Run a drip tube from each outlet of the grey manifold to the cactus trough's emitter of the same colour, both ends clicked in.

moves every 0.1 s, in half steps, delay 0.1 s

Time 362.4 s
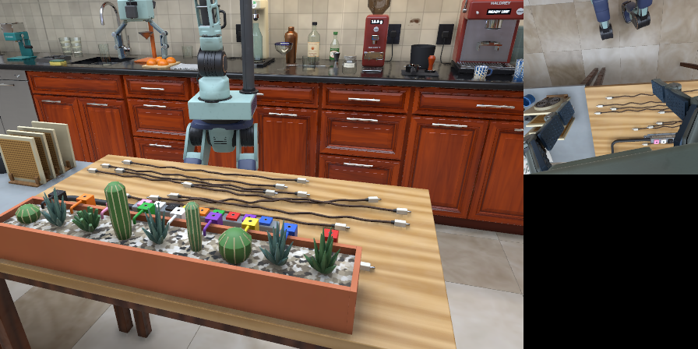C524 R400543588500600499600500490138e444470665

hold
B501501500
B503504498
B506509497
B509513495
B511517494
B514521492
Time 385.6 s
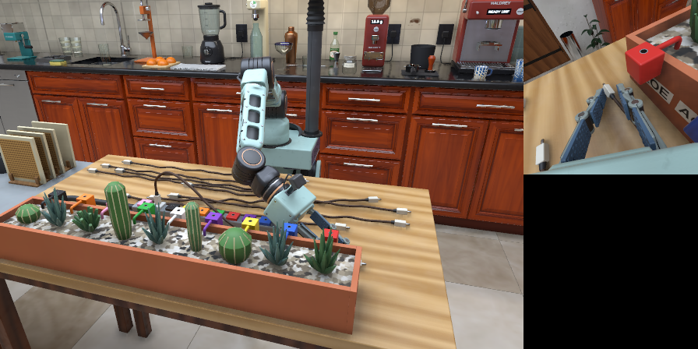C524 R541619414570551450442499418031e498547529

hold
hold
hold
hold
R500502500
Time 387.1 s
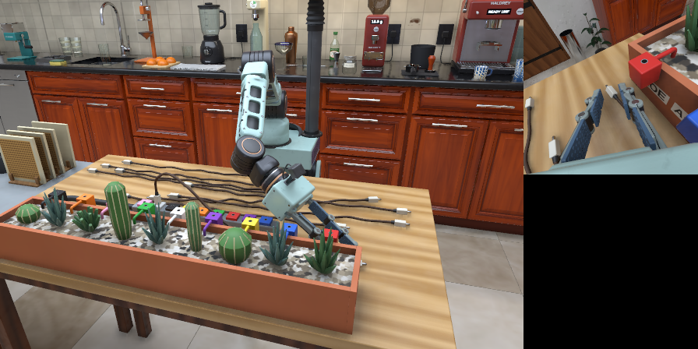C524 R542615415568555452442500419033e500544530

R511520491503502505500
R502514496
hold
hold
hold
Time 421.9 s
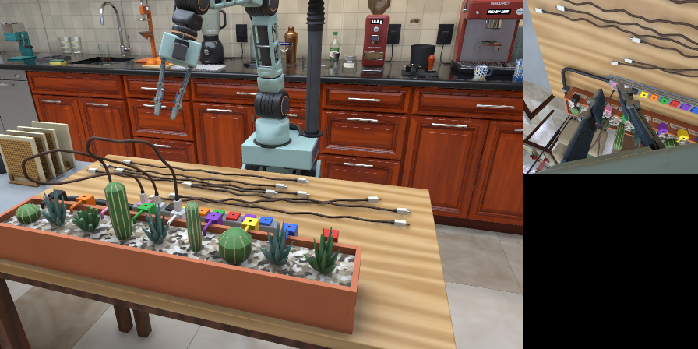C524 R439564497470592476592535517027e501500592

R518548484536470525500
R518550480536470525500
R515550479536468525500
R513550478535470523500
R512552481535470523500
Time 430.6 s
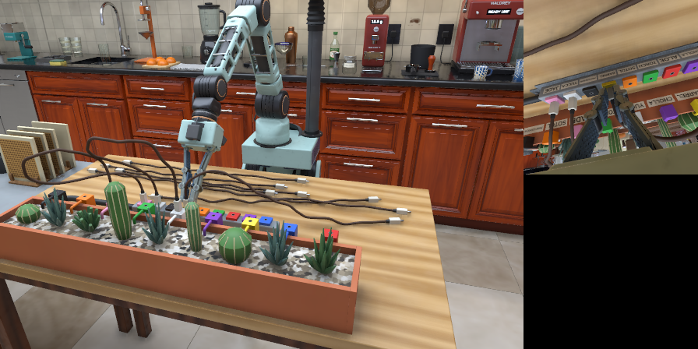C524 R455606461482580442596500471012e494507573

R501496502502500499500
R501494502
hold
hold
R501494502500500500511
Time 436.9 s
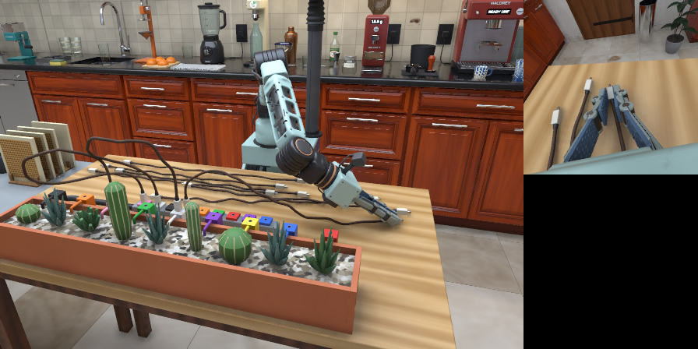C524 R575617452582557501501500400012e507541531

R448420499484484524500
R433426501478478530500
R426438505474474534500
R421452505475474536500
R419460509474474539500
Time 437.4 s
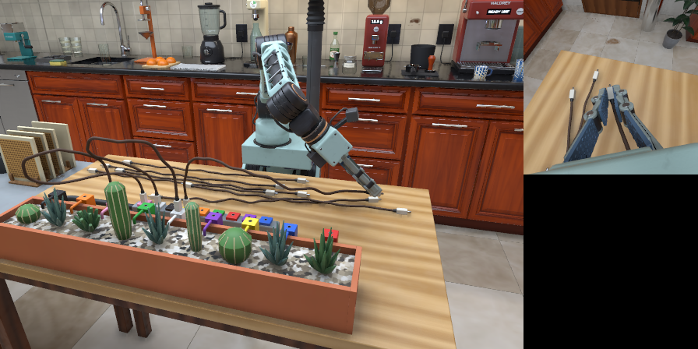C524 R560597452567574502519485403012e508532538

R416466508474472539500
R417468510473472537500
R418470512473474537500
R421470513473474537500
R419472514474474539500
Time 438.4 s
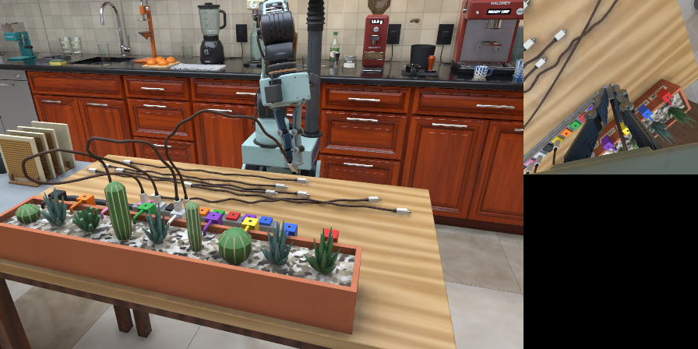C524 R513580455506596472579478442012e510511563

R441506449473474537500
R451512434473474537500
R461520421474476534500
R468526412476480531500
R473526413485488518500
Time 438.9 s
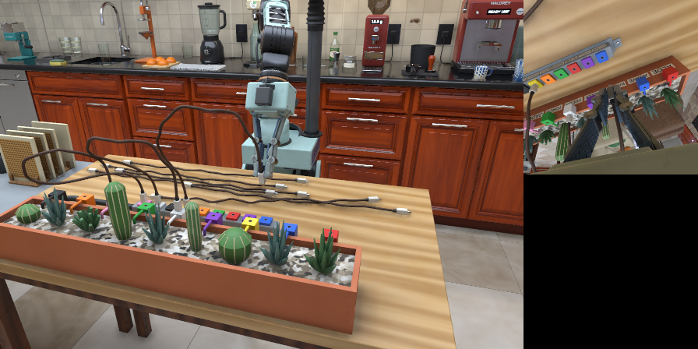C524 R500582440487586451593494465012e511511562

R480520424492496507500
R483516440
R489510458
R495504480
R499502494
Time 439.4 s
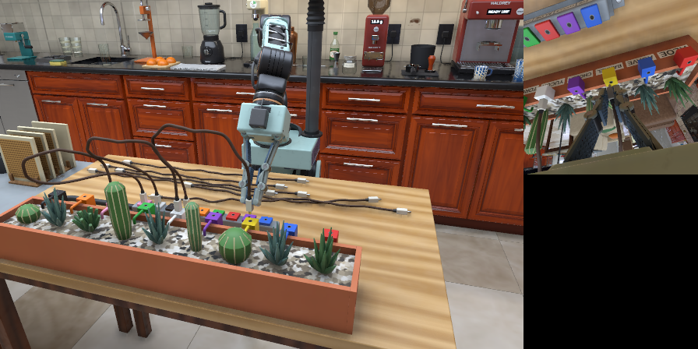C524 R495587421482581444595500470012e510521548

hold
hold
hold
hold
hold
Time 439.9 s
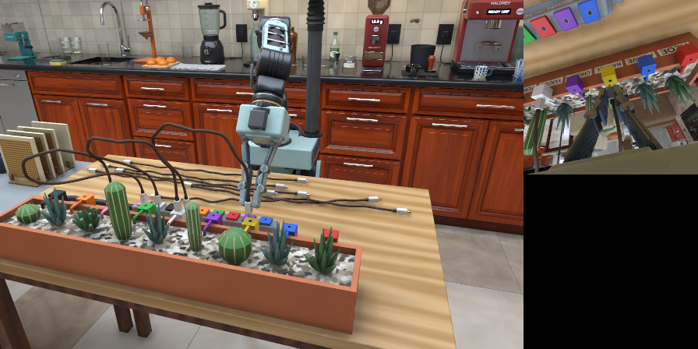C524 R495587421482581444595500470012e510521548

hold
hold
R502506499500498500500
R503512498
R502516499498498501500
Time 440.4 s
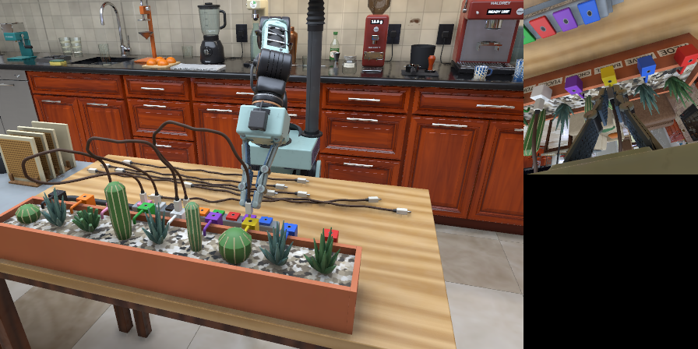C524 R495588421483581444596500471012e510521548

R500512500
R500506500
hold
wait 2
R500518500504500500500
R500532500506500499500
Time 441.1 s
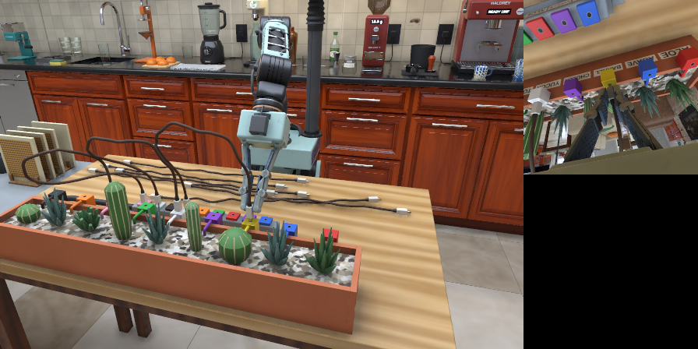C524 R495590421483580443596500471012e510522547

R500546500508500498500
R500560500511500498500
R500570500513500499500
R500574500515500498500
R500568500
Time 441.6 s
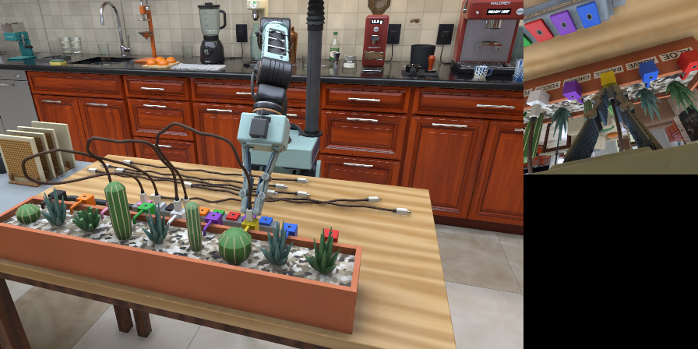C524 R495592421483580443596501471012e510523546

R500564500
R500544500511500498500
R500522500506500499500
R500506500503500498500
R500496500502500499500
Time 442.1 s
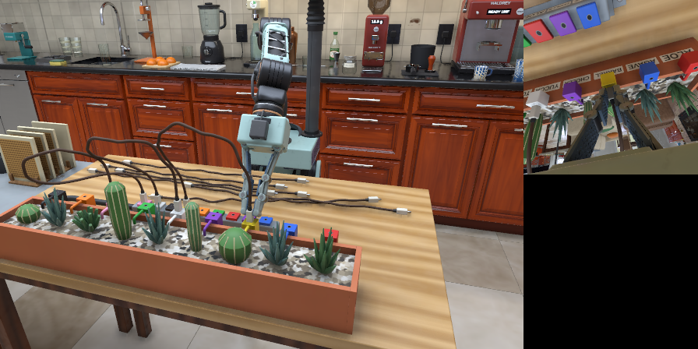C524 R495592421483580443596500471012e510522547

R500492500
hold
hold
hold
hold
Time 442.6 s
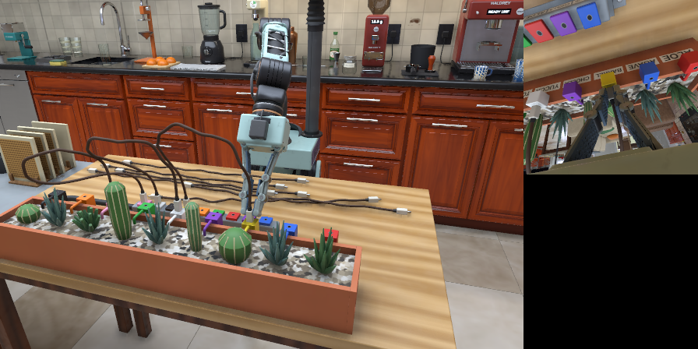C524 R495592421483581444596500471012e510522547

hold
hold
R501492502497500499511
hold
R499496503
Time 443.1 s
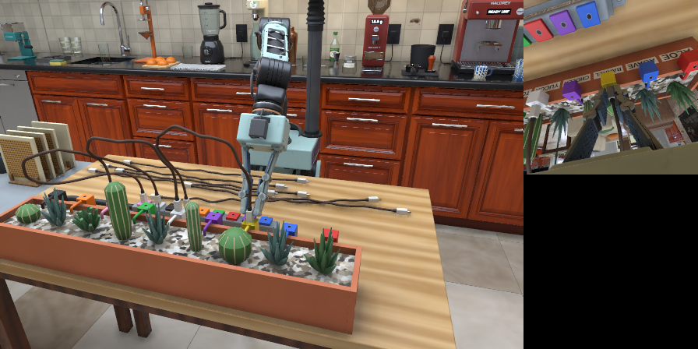C524 R495590421483580443596500471022e510522548

hold
hold
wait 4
R500502500
hold
hold
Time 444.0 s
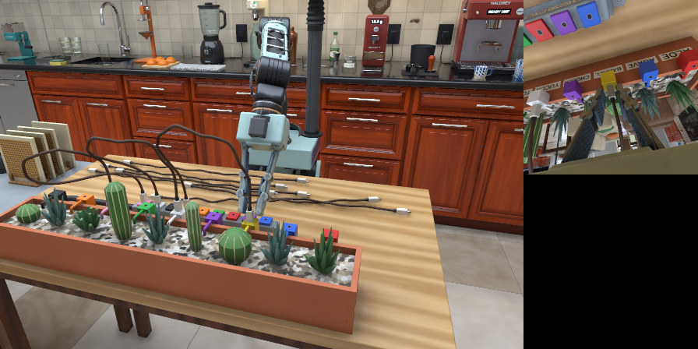C524 R495591421483581443596500471023e510522548

hold
R509492527
R520484556500502500500
R528472581501504497500
R529476590506508491500
R524482582513516478500
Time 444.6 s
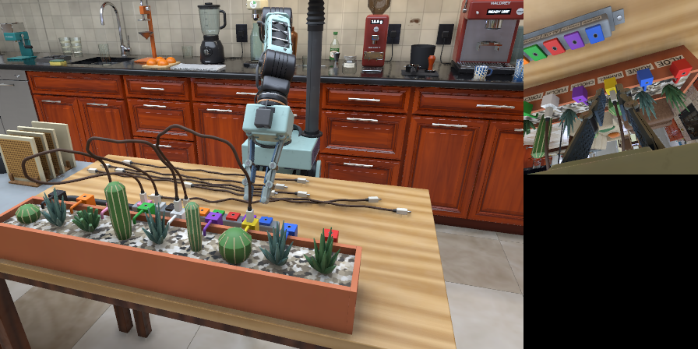C524 R499588431483581443595499470023e512514557

R519490563518524468500
R518496552521528462500
R517496548521530462500
R515498547521532462500
R515504545521530462500
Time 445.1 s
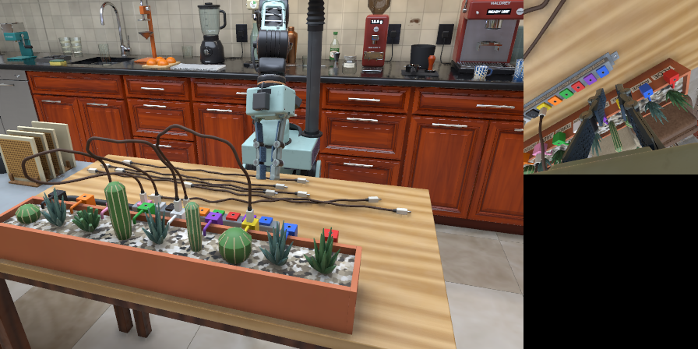C524 R504585449496591458584480449023e510509565

R515506545520530460500
R513508546519528463500
R515512547521530462500
R516514546520530460500
R513516546519528463500
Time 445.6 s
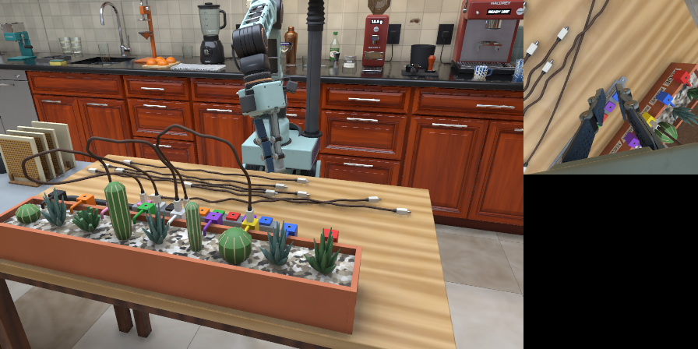C524 R508587463523594475552466421023e504509567

R512516544519528463500
R515520545519530463500
R515522545519530463500
R515524545519528463500
R514528543519528463500
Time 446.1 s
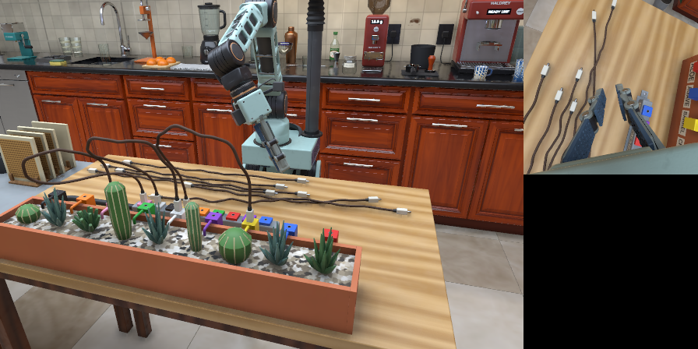C524 R512592475549585482516470406023e499508570

R516528542519530463500
R516530542518530461500
R518532541518528461500
R520538537519528463500
R524546532516524469500
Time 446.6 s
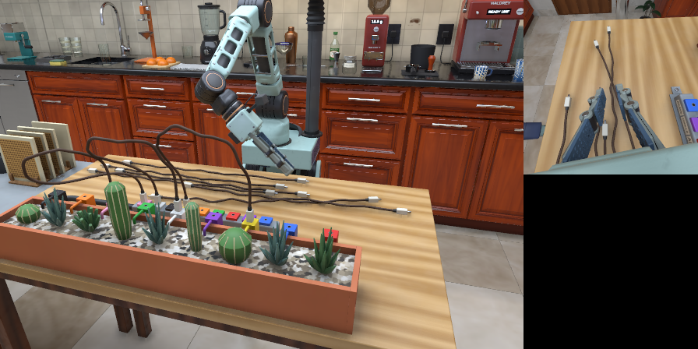C524 R516601487572566478481489402023e494508571

R525552527513518478500
R524548516509510488500
R516536504502502496500
R509520499
hold
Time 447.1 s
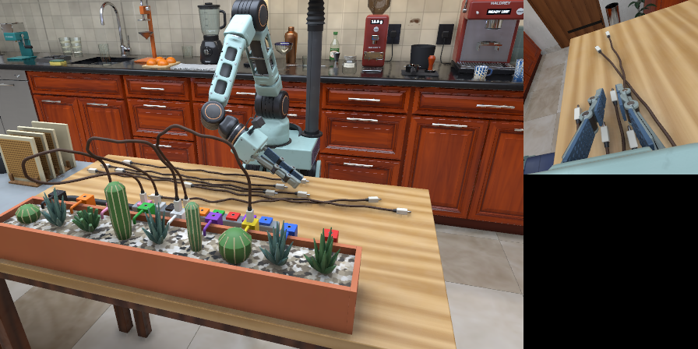C524 R521612491578557475469500405023e492510567

hold
hold
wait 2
R499498498
hold
hold
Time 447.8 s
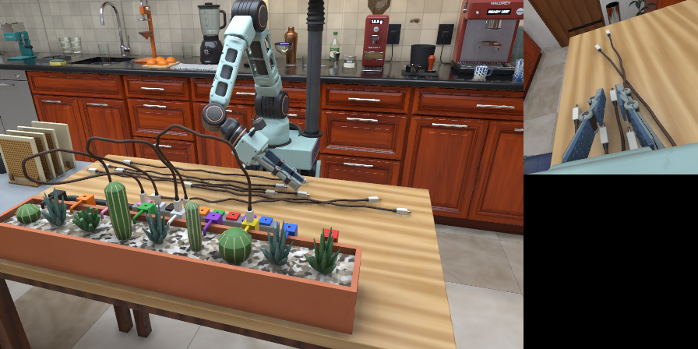C524 R522612491578558475470500405023e492510566

hold
R506516499
R511530496
R510534497
R503524498
R500514500
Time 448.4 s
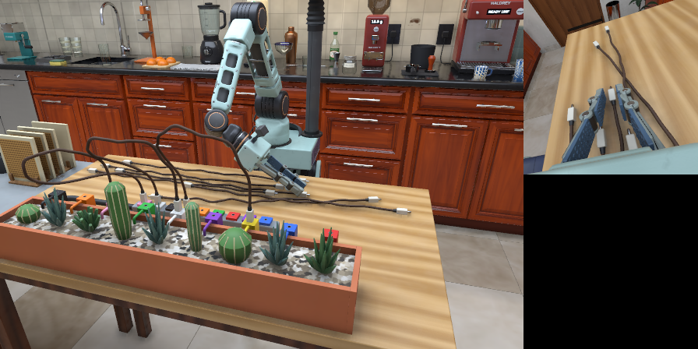C524 R523617490578558475470500405023e491512563

hold
hold
R500504500500500500490
R500504500500500500490
R500504500501500502490
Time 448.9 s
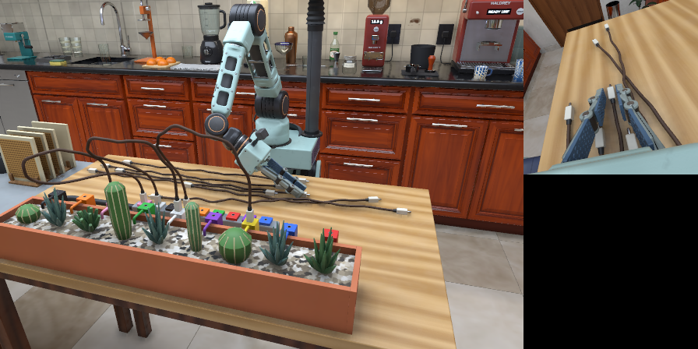C524 R523619491578557475470500405014e490513562

R499502498501500502493
R499502498501500502493
R499502498500500500494
R499502498500502500494
hold
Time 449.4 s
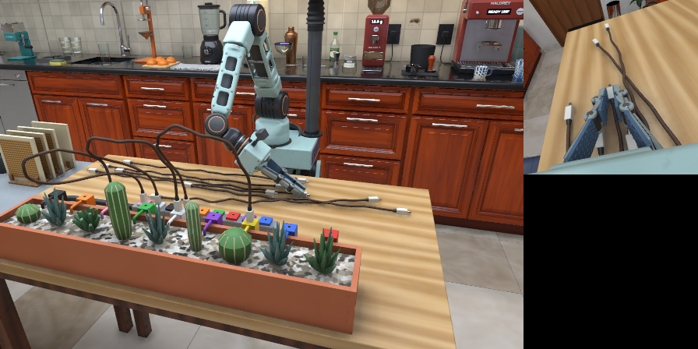C524 R523619490578557475470500405012e490513562

hold
hold
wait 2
R495472496499498503500
R492444491496494509500
R492430486490482522500
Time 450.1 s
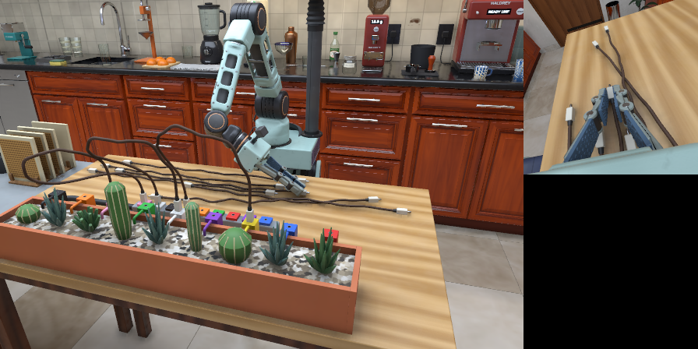C524 R523615490578558475470499404012e491512563

R491434482485474533500
R488440479482470536500
R485446479481468537500
R483454475481468537500
R479456473479470538500
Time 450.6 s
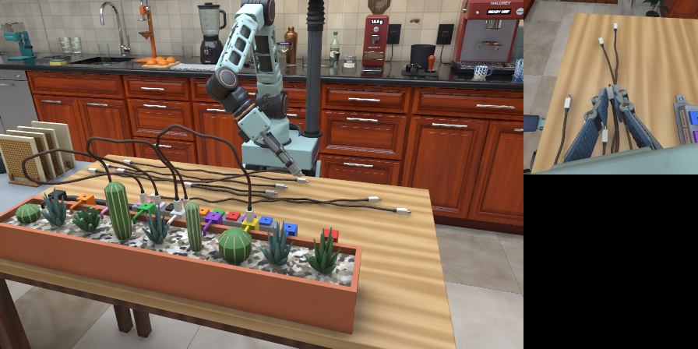C524 R519598484562577483499479402012e498507572

R476464472480470540500
R475472471480470540500
R474482469481470537500
R471488471481468537500
R471496471480468540500
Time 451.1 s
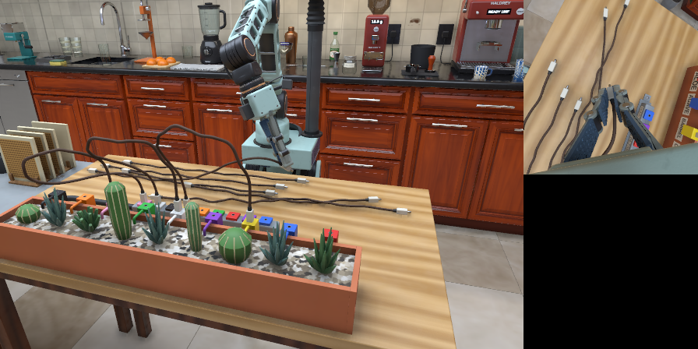C524 R512590476533592480541467415012e503505574

R472500473480470540500
R473504474479470538500
R472508473479468538500
R475510473482470539500
R475512473482470539500
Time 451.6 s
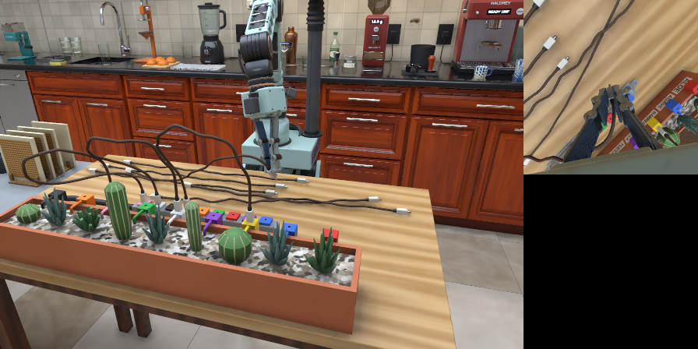C524 R505591469509595469571472436012e506505576

R475512473480470540500
R474514472480470540500
R477516470479470538500
R477520465481470537500
R472526454486478527500
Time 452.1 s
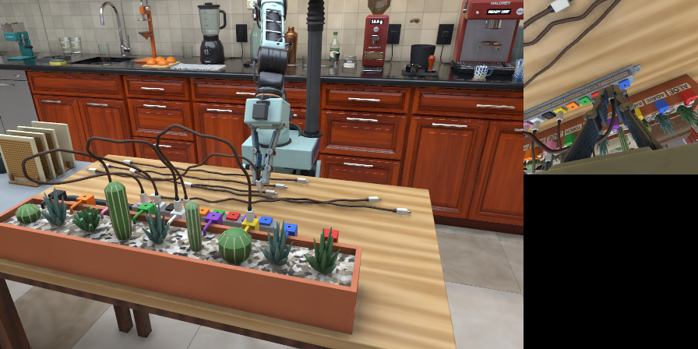C524 R498596460486585449594495466012e510504577

R470532443492488514500
R475528450
R484520463
R493508481
hold
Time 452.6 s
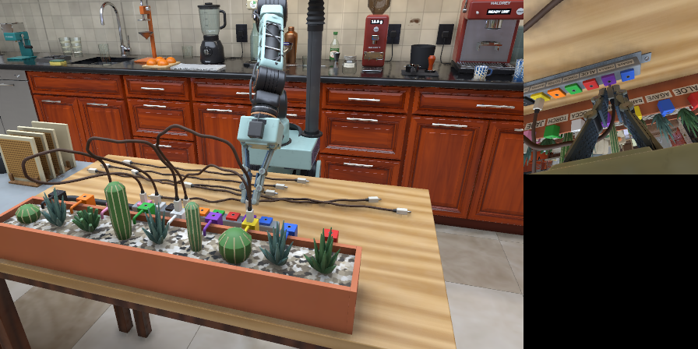C524 R493602448483582445596500471012e509508568

hold
R500500500501500502500
hold
hold
hold
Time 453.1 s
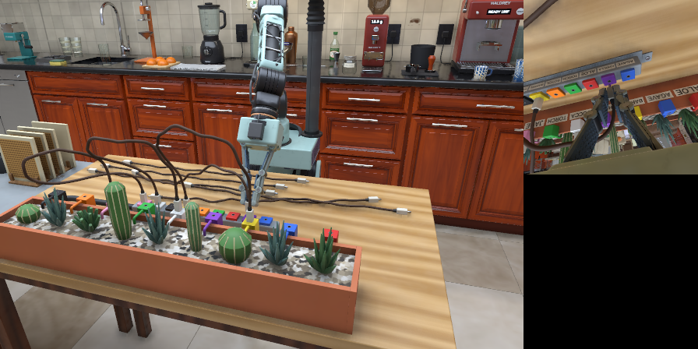C524 R493602448483582445596501471012e509508567

R501504502499500498500
R501510502
R500512500
R500512500
R500508500
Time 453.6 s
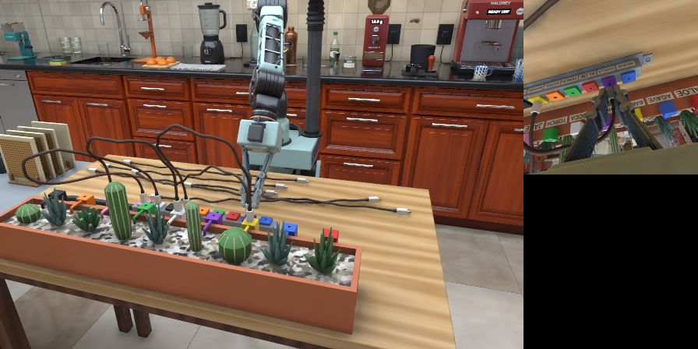C524 R493604448483582445596500471012e509509567

hold
hold
R501516502503502501500
R501528502504502500500
R501540502506500499500
R501554502511500498500
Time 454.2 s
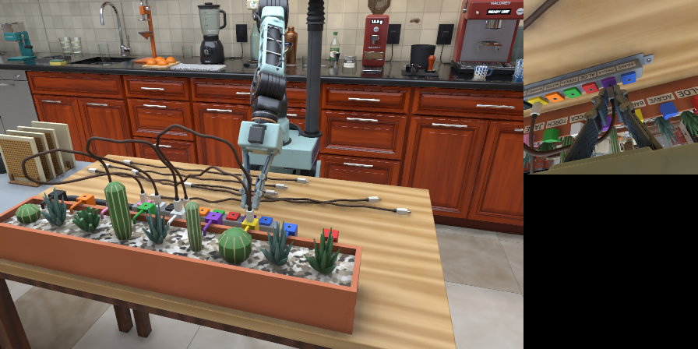C524 R493604448483581444595500470012e510509566

R499558503511500498500
R499564503512500497500
hold
R501552502
R501536502509500499500
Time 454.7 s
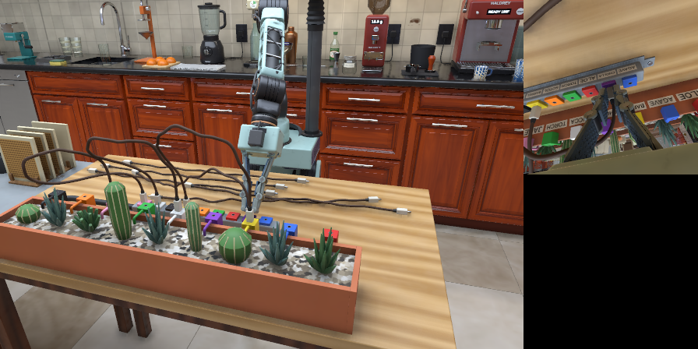C524 R493606448483581444596500471012e510510564

R500518500506500499500
R500506500503500498500
R500496500502500499500
R500494500
R500494500500500500500
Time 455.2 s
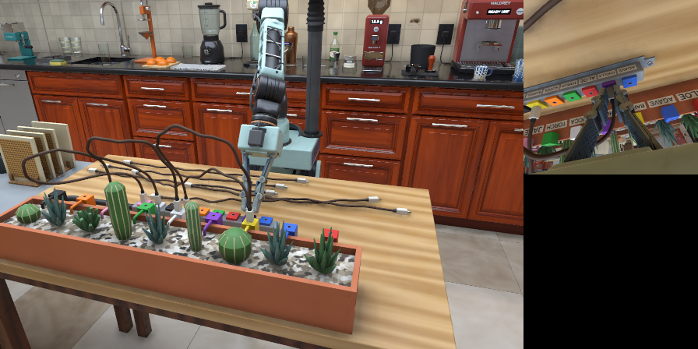C524 R493606448483582445596500471012e509509566

hold
hold
R500494500500500500511
hold
hold
hold
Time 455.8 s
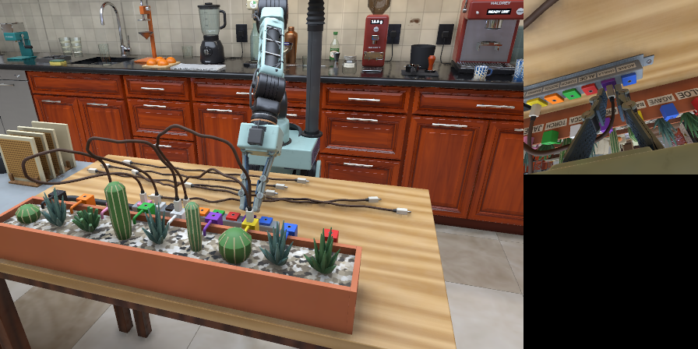C524 R493605448483582445596500471023e509509566

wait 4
R500502500
hold
hold
hold
R506486525
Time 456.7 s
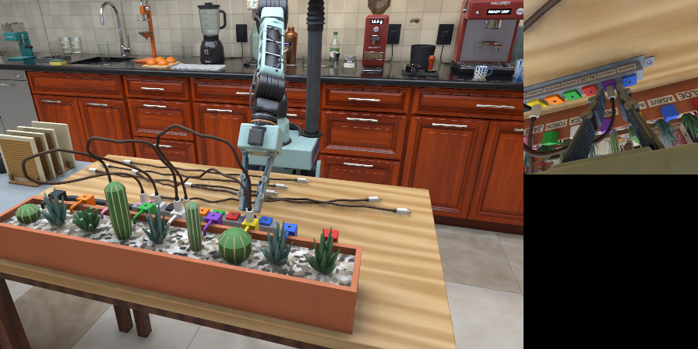C524 R493606448483582445596500471023e509509566

R507472554
R491464578504498500500
R468470587514496501500
R448476580530490503500
R442484566543484502500
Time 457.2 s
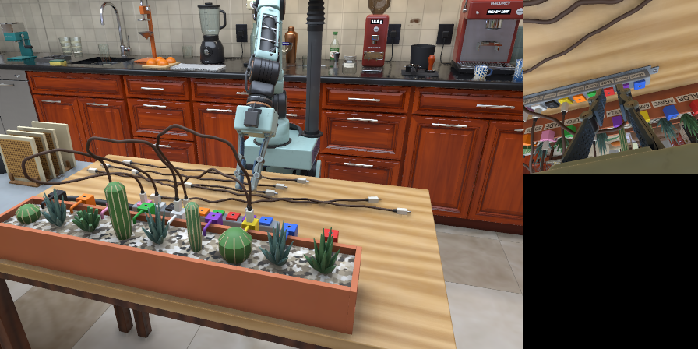C524 R488598468484587453597504474023e507503581

R435494551549482501500
R433498547552480501500
R429500545550478502500
R426500544549478503500
R423502546549478503500
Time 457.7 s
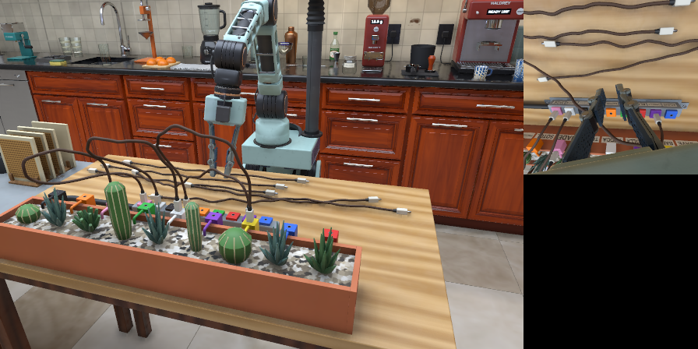C524 R471597479486598489599513495023e501506572

R422504549546478503500
R419504551544476504500
R418504554544474506500
R415506556542472507500
R411506561540472508500
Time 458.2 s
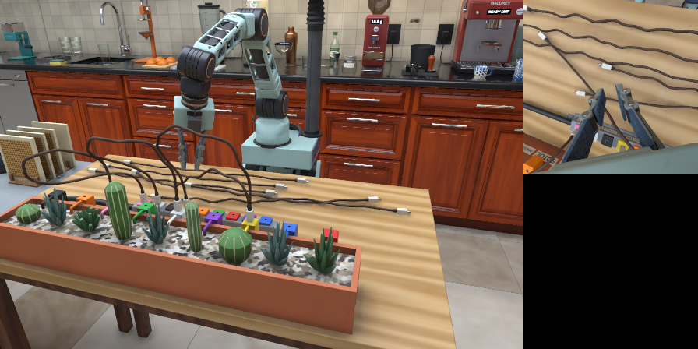C524 R449598493480594526596514524023e493516557

R407506566537470511500
R406506568534470514500
R403506572531470516500
R405510571529470517500
R409518569525472518500
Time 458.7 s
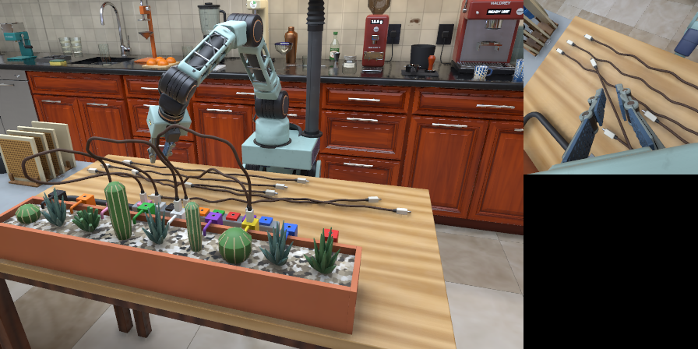C524 R423600511459578547584512554023e488519554

R416526562519478516500
R433536555513486513500
R450542542507492508500
R469540526502496503500
R483532515
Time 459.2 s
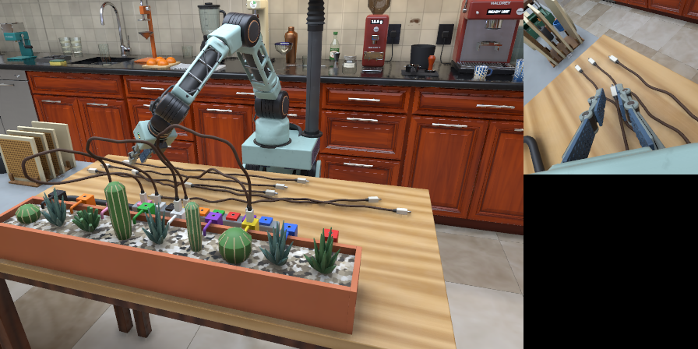C524 R403609526444566549573512567023e485520555

R494520509
hold
hold
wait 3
R501500497
hold
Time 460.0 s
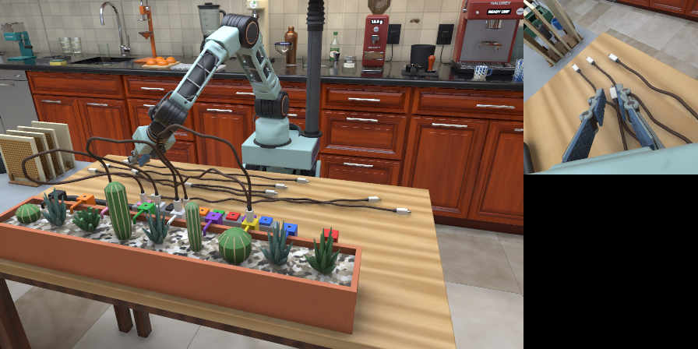C524 R403612527444566549573512567023e485520555

hold
hold
R494512509497496499500
R489526513495492496500
R491526512497492495500
R498522504498492497500
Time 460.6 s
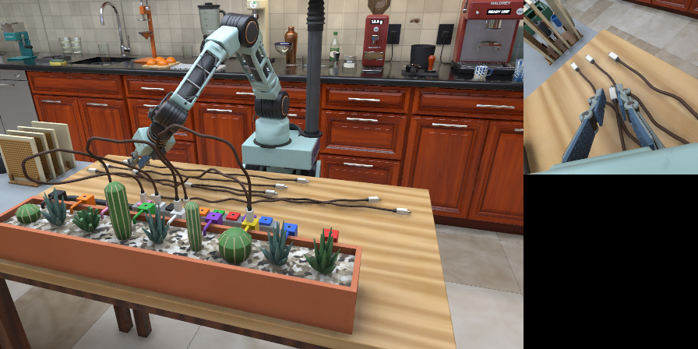C524 R401616528443568546571512569023e484519556

R501514502
hold
hold
hold
R500500500500500500477
hold
